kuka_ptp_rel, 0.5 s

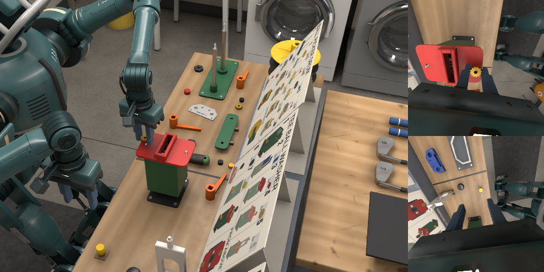R joints 129 66 -103 111 -68 105 -43, 379 -308 300, 1 0 -100, -100 1 -1, 50. L joints 123 12 -113 100 -59 73 155, 398 0 211, 1 1 -100, -98 19 -1, 26. Torso joints 362. Base. Camera 823 -865 1137, -20 69 -69, 96 29 1

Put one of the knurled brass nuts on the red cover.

L: PTP_REL {A1 -0.81, A2 0.13, A3 -0.91, A4 0.99, A5 -1.14, A6 -1.39, A7 0.59}
L: GRIP(0.3)
